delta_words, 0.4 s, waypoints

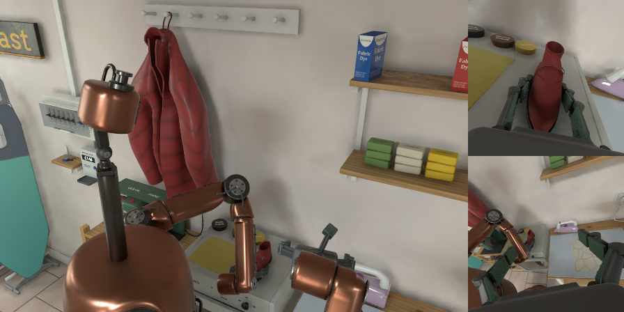R 204 668 810, 23 49 84, 95 6 -30, 138. L 83 1156 1310, 45 40 80, 87 0 -49, 66. Camera 1181, -1 43 90, 100 2 0

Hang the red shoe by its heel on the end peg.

R right 0 L right 1 up 4 tipaway 0 close 15
